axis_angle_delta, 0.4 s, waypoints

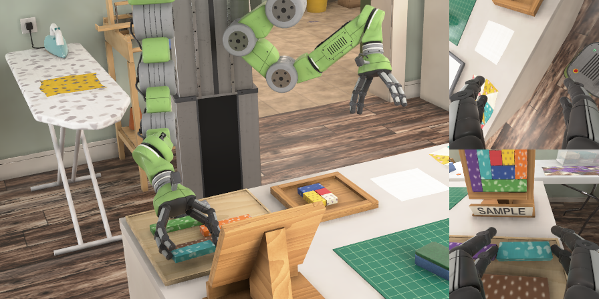R 789 -238 63, 84 19 -50, 22 -98 0, 91, tips 18 -53 146, 18 53 147, -18 55 147, -18 -55 147. L 302 398 130, 47 -9 -88, -74 -59 -33, 126, tips 18 74 147, 18 -74 147, -18 -74 147, -18 74 147. Base. Camera 2163 -430 857, -90 18 -39, 22 97 -6

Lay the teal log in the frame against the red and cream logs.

right position: -3.2 6.0 1.9; rotation: 0.00 -0.01 1.00 16.1; gripper: 9.1; thumb: 0.0 0.0 0.0; index: 0.0 0.1 0.0; middle: 0.0 -0.1 0.0; ring: 0.0 0.1 0.0
left position: 0.0 0.0 0.0; rotation: 0.26 -0.89 -0.38 0.1
base: 0.0 0.0 0.0
